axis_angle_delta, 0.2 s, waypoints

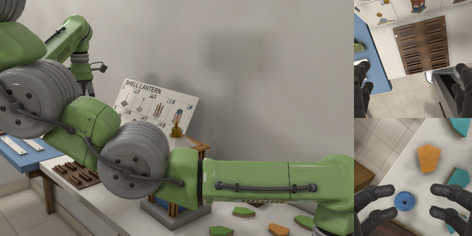R 530 -485 58, 0 0 -100, 59 81 0, 47, tips 19 -32 130, 18 31 130, -18 32 131, -18 -31 130. L 360 398 225, 0 0 -100, 0 -100 0, 126, tips 18 74 147, 18 -74 147, -18 -74 147, -18 74 147. Base. Camera 92 -796 561, 44 84 -30, 89 -46 1

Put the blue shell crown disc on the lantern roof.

right position: -0.1 0.1 0.1; rotation: -0.98 -0.18 0.09 0.2; gripper: 4.8; thumb: 0.0 0.1 0.0; index: 0.0 0.0 0.0; middle: 0.0 0.0 0.0; ring: 0.0 0.0 0.0
left position: -0.1 0.2 0.0; rotation: -0.93 -0.36 0.09 0.1
base: 0.9 -3.4 -0.1
